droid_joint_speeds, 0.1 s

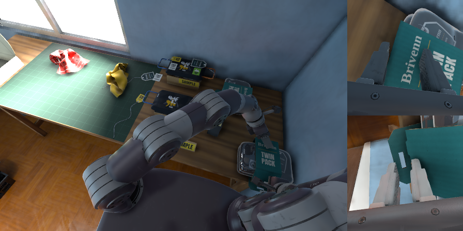R joints 55 -12 77 117 130 17 -93, 211 -318 42, 28 0 -96, 96 -4 28, 21. L joints -42 64 16 50 59 47 105, 406 -317 86, -22 -65 -73, -93 -10 37, 46. Torso joints 695. Base. Camera 10 13 777, 53 13 -84, 23 -97 0

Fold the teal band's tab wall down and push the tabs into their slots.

[0.00, 0.00, 0.00, 0.00, 0.00, 0.00, 0.00, 0.78, 0.00, 0.00, 0.00, 0.00, 0.00, 0.00, 0.00, 0.51, 0.000, 0.000, 0.000, 0.00]
